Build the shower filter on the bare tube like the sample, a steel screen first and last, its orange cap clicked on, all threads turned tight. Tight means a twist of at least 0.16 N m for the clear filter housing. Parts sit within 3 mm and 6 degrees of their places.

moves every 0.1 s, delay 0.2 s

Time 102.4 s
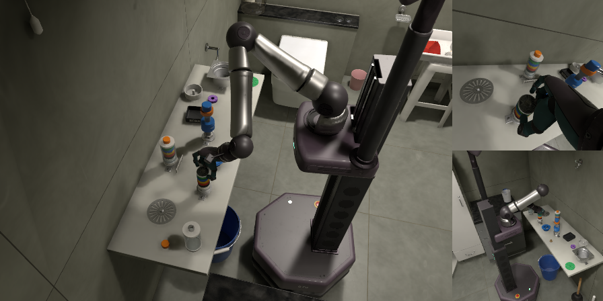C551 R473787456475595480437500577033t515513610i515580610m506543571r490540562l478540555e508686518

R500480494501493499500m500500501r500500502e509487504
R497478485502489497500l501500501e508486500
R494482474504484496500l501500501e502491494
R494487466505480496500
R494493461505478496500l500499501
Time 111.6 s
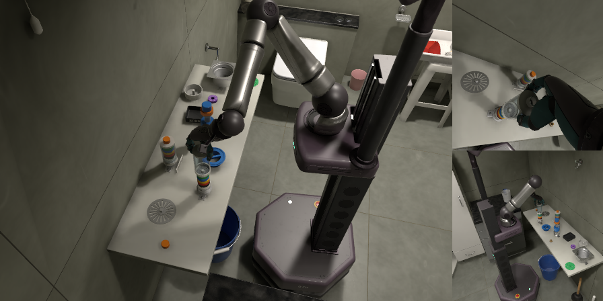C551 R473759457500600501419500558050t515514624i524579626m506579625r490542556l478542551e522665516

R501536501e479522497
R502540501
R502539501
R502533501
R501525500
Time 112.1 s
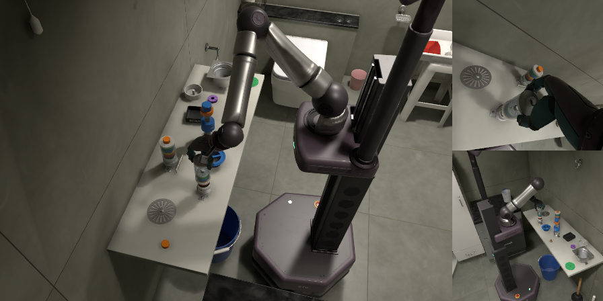C551 R473772457500600500419500558050t515514624i524579626m506579625r490542556l478542551e515672514

R501516500
R501509501
R501503501
hold
hold
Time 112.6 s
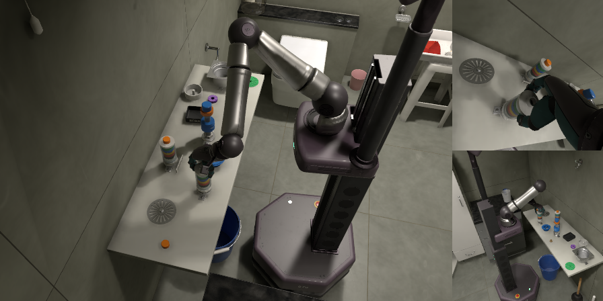C551 R473785457500600501419500558050t515514624i524578626m506579625r490542556l478542551e509679511

R501500501499511500500
R501500501499523500500e491509489
R501500501500540500500
R501500501500553500500
R502500501500561500500t503520497r500501500l500500499e481524476
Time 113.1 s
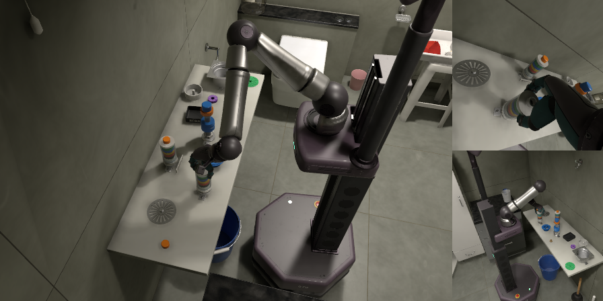C551 R473785457500600500428500570050t515513624i524578626m506579625r490542556l478542551e508680510

R502500501500564500500
R503500501500565500500
R503500501500565500500
R503500500500565499500
R503500500500565499500
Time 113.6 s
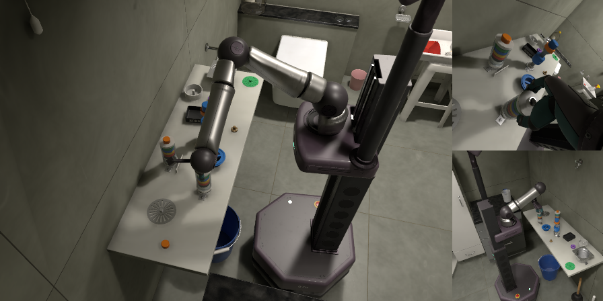C551 R474785457499600500509500600050t516513624i524578626m506579625r490543556l478542551e501689501

R503500500499565499500e496521514
R502500500499565500500t500521497m500491498
R502500500499564500500
R502499500500564500500
R502499499499564500500
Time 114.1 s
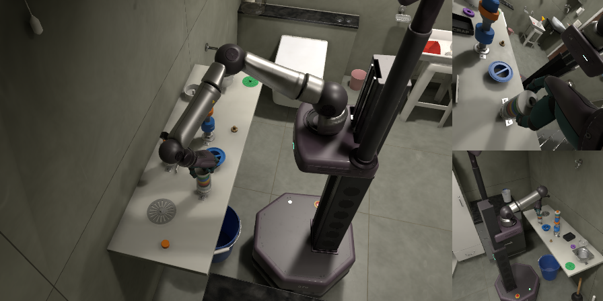C551 R474785457500600500587500549050t517513624i524578626m507578625r490543556l478542551e499697503

R502499499499565500500e516502544
R502500499499565500500e521509554
R502499499499565500500e526515560
R501499499499565501500e532518563
R501499499499565501500
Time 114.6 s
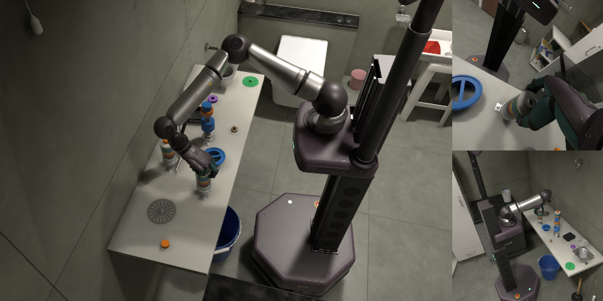C551 R474785457500600501590500457050t516513624i524577626m507578625r490543556l478542551e503699519

R501499499499565501500e539497548
R501499499499563501500e537485536
R501499499499556501500
R500499499499545501500
R501499499499529501500
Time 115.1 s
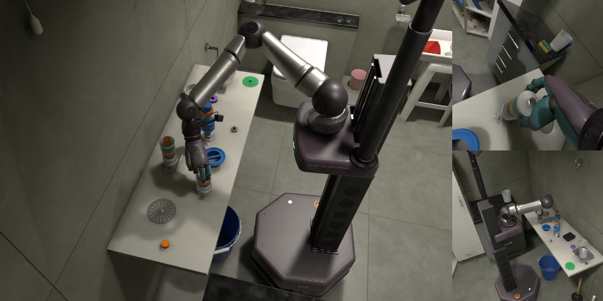C551 R474785457501600501518501402050t515513624i524577626m507578625r490543556l478542551e518700542

hold
hold
hold
hold
Rt501511499i499496499m500496499
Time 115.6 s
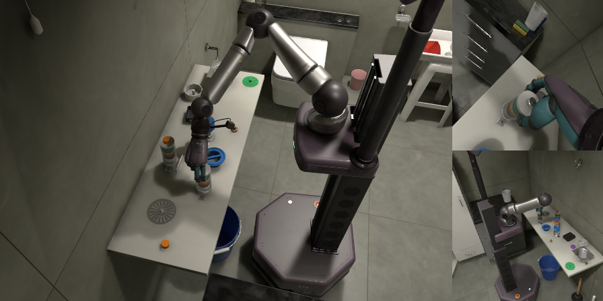C551 R474785457500600500484500401050t515513624i524577626m507578625r490543556l478542551e524691544

Rt500499500i500499500m500499500
Rt500498500i500502500m500502500
Rt500496500i500504500m500504500
Rt500496500i500508500m500507500r500499502l500499501
Rr500498504l501498505
Rt501500500i500503500r500499503l501499504
Rr500499506l501498504
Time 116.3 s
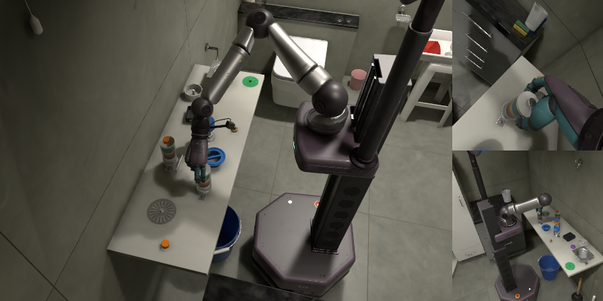C551 R474785456500600500485500401061t514507624i524584626m507584625r490542557l478541551e524691544

R501499500500494500500l501499504
R501499500500484500500t500501500r500499505
R501499500501469500500r500500502l500500503
R501500500501454500500r500500502
R502500500500443500500
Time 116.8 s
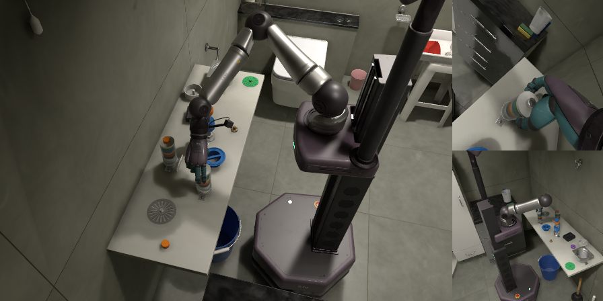C551 R474785456500600500495500400062t515508624i524585626m507585625r490540565l479539558e523693544

R502500500500437500500
R502499500500435500500
R502499500500435500500
R502499501501435499500
R502499501501435499500
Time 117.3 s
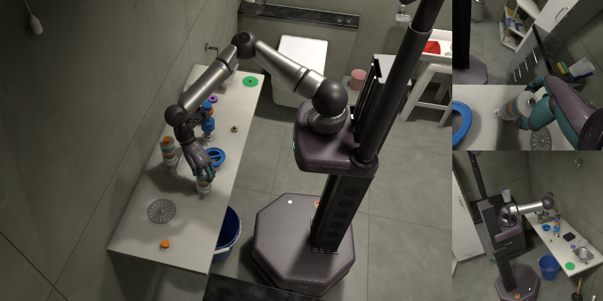C551 R474785457499600500572500430062t515508624i524585626m507586625r490540566l478539559e511708537

R501499501501435500500
R501499501501435500500
R501499501501435500500e487474452
R501499501501435500500e493458450
R500498501501435501500e499454456
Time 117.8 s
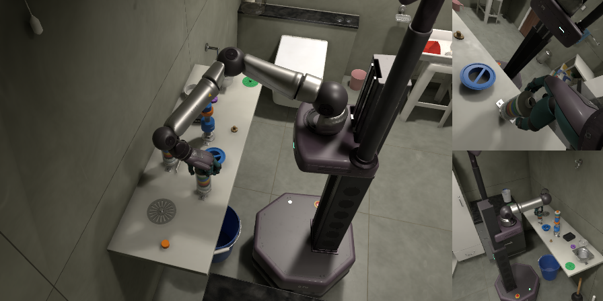C551 R474785457500600499598500519062t515508624i524585626m507586625r490540566l478539559e500709517

R500499501500435501500
R500499502500435500500
R500499502501436500500
R500499502501436500500
R500499501500436500500
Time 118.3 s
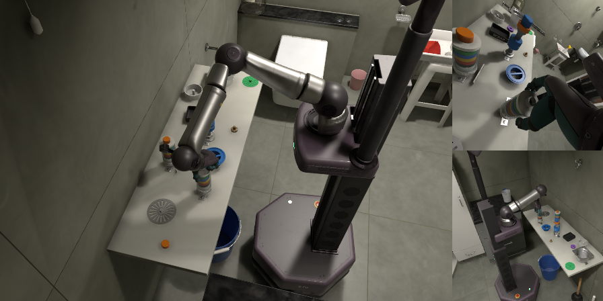C551 R474785457500600499541501591062t515508624i524585626m507586625r490540566l478539559e499695501

R500499500500436500500e513479516
R500499500500436500500
R501499500500440501500
R501499500500448500500
R502499500500463500500e514489522
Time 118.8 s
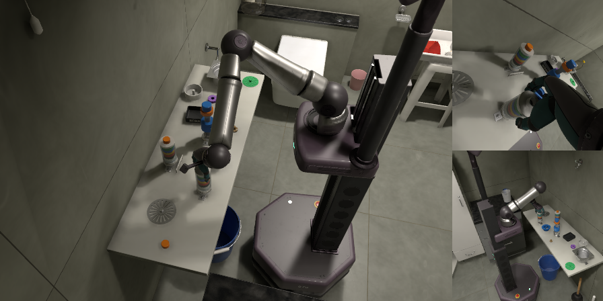C551 R473785457500600500449500586062t515508624i524585626m507586625r490540566l478539559e504685505

R501499500500479500500
hold
hold
hold
Rt500505500i500496500m500495500
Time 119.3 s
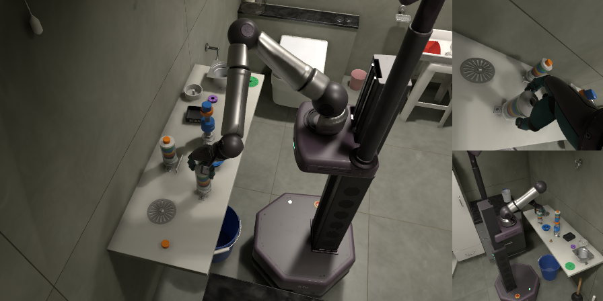C551 R473785457500600500418500557062t515508624i524585626m507586625r490540566l478539559e509681513

hold
Rt500505500i500496500m500495500
Rt500504500i500495500m500495500
R501499501t500499500i500495500m500495500
Ri500495500m499500500
Rt500505499i500498499m500498499
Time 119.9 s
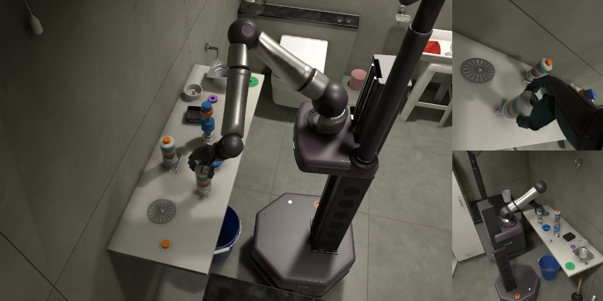C551 R473785457500600500418500557054t515512624i524581626m507581625r490540566l478539559e509681513

Rt500513499i499496499m500495499r500500498l501501498
Rt501520498i499493499m500491498r500500497
Rt501520498i499491499m500491498r500500497l501501497
R501499501500502500500t501520497i499490499m500489498r500500497
R501499501500511500500i499489499r500500497l500500498
R501499501500523501500r500500497l500500498
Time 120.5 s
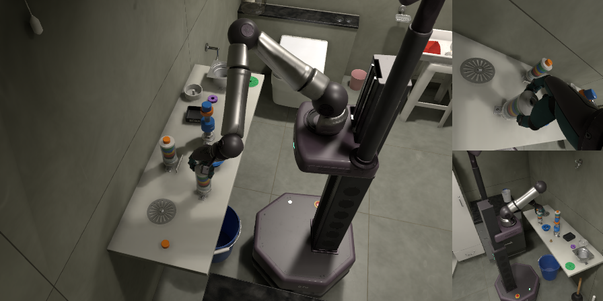C551 R473785457500600500418500557050t515514624i524578625m507579625r490540563l479540557e509681513

R501499501500539501500r500500497l500500498
R502499501500553500500e482519475
R502499501500561500500r500501497l500501498
R502499501500564500500
R503499501500564500500
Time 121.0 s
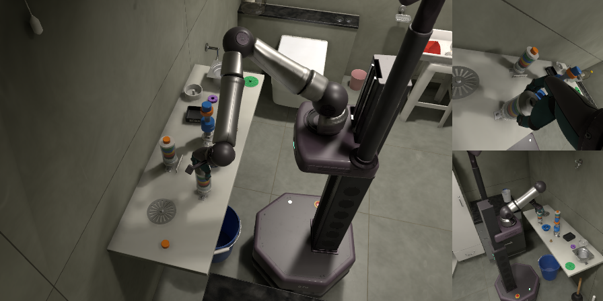C551 R473785457500600500454500589049t515513624i524577626m507579626r490540559l479540554e505684506

R503499501500564500500i499490498r500501498l500501498e488525493
R503499500500564499500
R503499500500564499500
R503499500500565500500
R503499500500565500500
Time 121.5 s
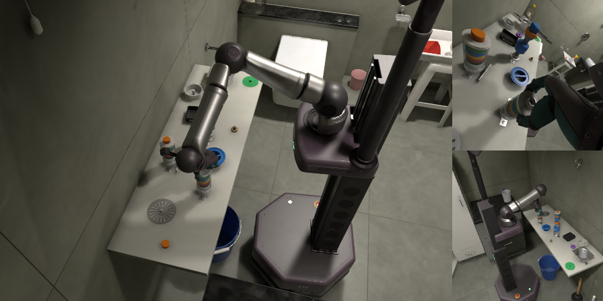C551 R474785457500600500546500589049t516513624i525578625m507579626r490542556l478542551e499694501

R503499499499565500500
R502499499499564500500
R502498499499564500500
R502498499500564500500
R502498499500565500500e521506551
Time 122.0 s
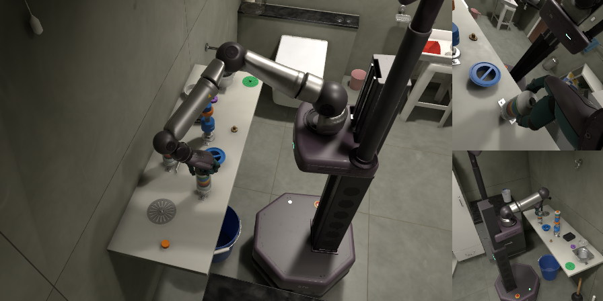C551 R474786457500600500599500513049t517513624i525577625m507578626r490542556l478542551e499699509

R501499499500565500500e527514559
R501498499499565500500e532515561
R501498499499565501500e537509557
R501498499499564501500
R500498499499563501500
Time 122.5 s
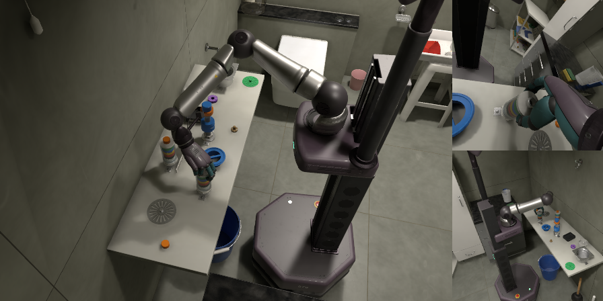C551 R474786457500600501568501426049t516513624i525577625m507578626r490542556l478542551e508702530

R500498499499556500500e531474522
R500498499499546500500
R500498499499529500500
Ri498492499r499501500
hold
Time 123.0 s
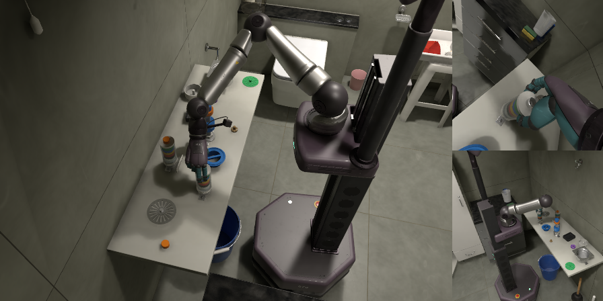C551 R474786457500600500492500400049t515513624i524577625m507578626r490542556l478542551e522695544

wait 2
Rt501511499i500496500m500495499
Rt500499500i501500500m500499500
Rt500498500i500502500m500502500
Rt500496500i499504500m500504500
Rt500496500i499508500m500508500r500499502l500499501
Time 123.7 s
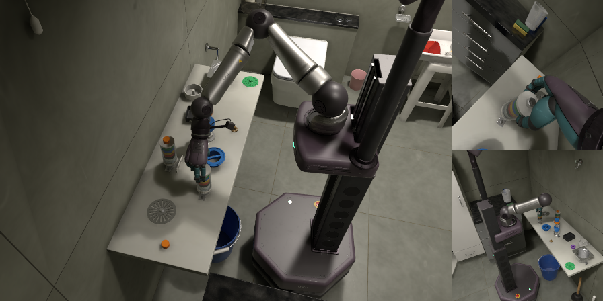C551 R474786456500600500484500401051t515511625i524577626m507578626r489543556l478542551e524691544

Rm500506500r500500504l501497503
Rt500499500r500499503l501498505
Rt500501500i500501500r500498506
R501499500500495500500t500502500r500499505
R502499500500485500500r500501503l500501503
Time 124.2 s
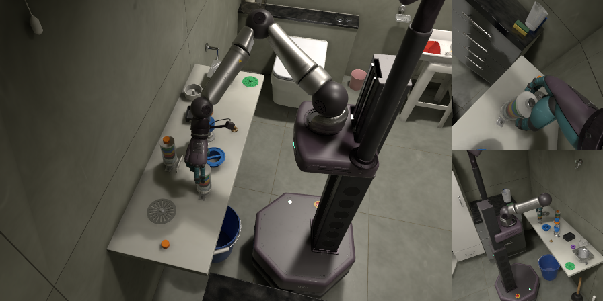C551 R474785456500600500485500401064t515506625i523585626m507586626r490542560l478539555e524691544

R502499500500469500500r500500502
R502500500500453500500r500500502l500500502
R501500500500442500500
R501500500500437500500r500499501
R502499500500436500500l501500501
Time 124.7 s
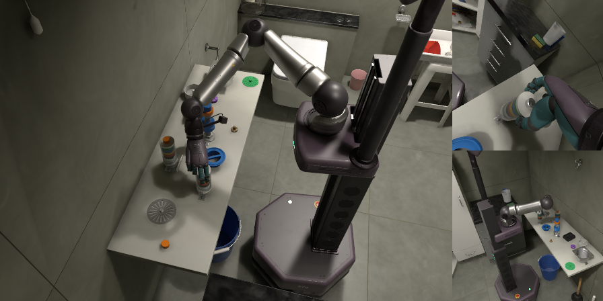C551 R474785456500600500523500403062t515508625i524585626m507586626r490541565l478540558e520700544

R503499501500435500500
R502499501501435500500
R501499501501435500500l500499501
R501499501501435500500e475504452
R501499501501435500500e481495455
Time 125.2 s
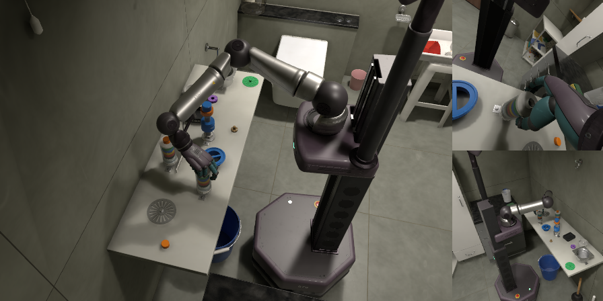C551 R474785457500600499588500453062t515508625i524585626m507586626r490540566l479540559e506710529

R501499501501435500500e487473452
R500499501501435501500e493455450
R500498501501435501500e498455456
R500498502501435500500
R500499502501436500500
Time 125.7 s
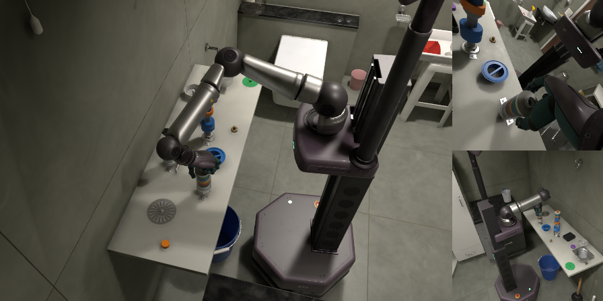C551 R474785457500600499584501554062t515508625i524585626m507586626r490540566l478539560e498704509

R500499502501436500500
R500499501500436500500
R501499501500435500500
R501499501500436500500
R501499500500436500500e516478522
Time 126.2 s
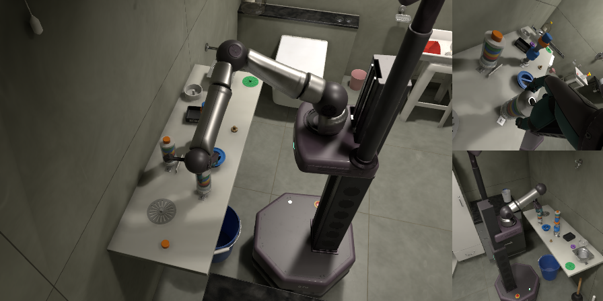C551 R474785457500600500505500600062t515508625i524585626m507586626r490540566l478539560e500692501

R500499500500440500500
R501499500500448500500
R501499500500463501500
R501499500500480501500
R501499500
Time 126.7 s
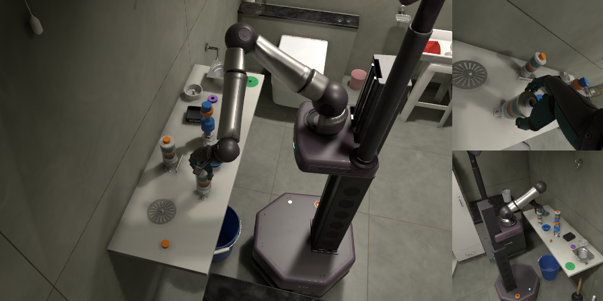C551 R473785457501600500430500572062t515508625i524585626m507586626r490540566l478539560e507682510

hold
R501499501500500500500
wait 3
Rt500504500i500496500m499495500
hold
Rt500504500i500496500m500494500
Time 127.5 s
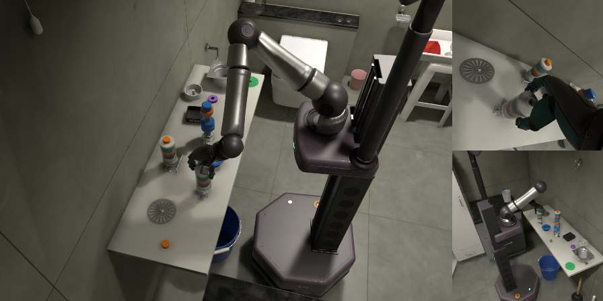C551 R473785457500600500419500558062t515508625i523585626m507586626r490540566l478539560e509680513

Rt500504500i500495500m500494500
Rt500499500i500495500m500494500
Ri500495500m500500499
Rt500504500i500499500m500497499l501500499
Rt500513499i500497499m500494498r500501498l501501498
Rt501519498i499492499m500490498r500500497l501500497
Rt501519497i499490498m500489497r500500497l501500497
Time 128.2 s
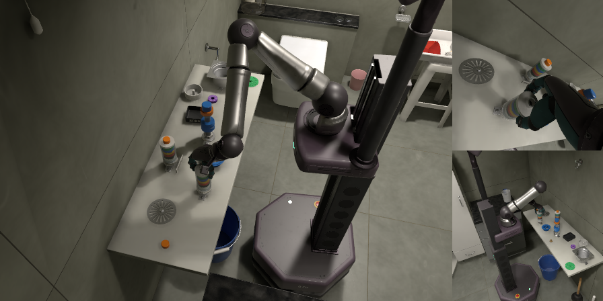C551 R473785457500600500419500558053t515510625i524578626m506579626r490540566l478539560e509680513

R501499501500506500500t501519497i499489498m500488497r500500497l501500497
R501499501500516500500r500500497e492508493
R501499501500532500500r500500497l500500498
R502499501500547500500i499490499r500500497l500500498
R502499501500559500500
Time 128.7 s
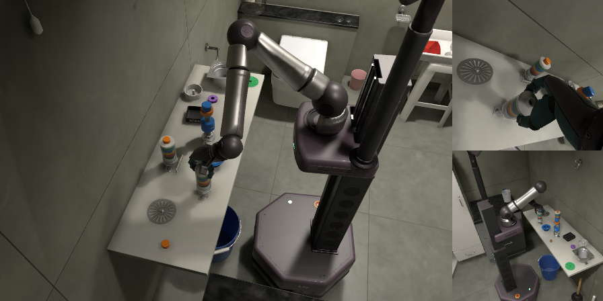C551 R473785457500600500422500563050t515513624i524577625m506578625r490540561l479539555e508681512

R502499501500564500500r500501498l500501498e483524477
R503499500500566500500
R503499500500565500500
R503499500500565500500r500501498l500501499
R503499500500565500500e493522503
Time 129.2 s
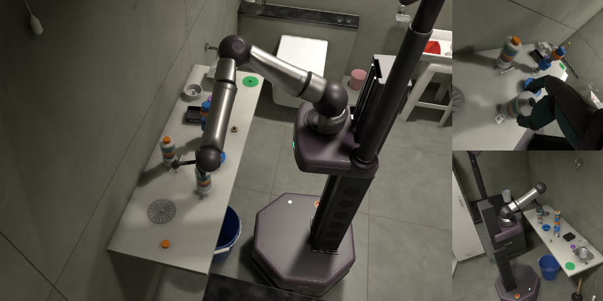C551 R473785457500600500483500599049t515513624i524577625m506578625r490540558l479540553e501690502

R503499500500566500500
R502499500500566500500r499502499l500501499
R502499499500566500500
R502498499499566500500
R502498499499566500500
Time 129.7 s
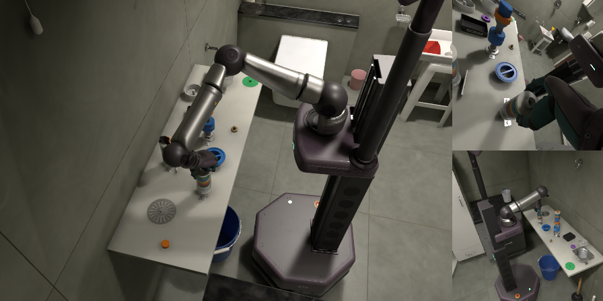C551 R474785457500600500579500562050t516513624i525577625m507578625r490542556l478541551e498698504

R502498499499566500500
R501499499499565500500e520506550
R501499499500565500500e526511557
R501498499499562500500e529513557
R501498499499556500500e531510551
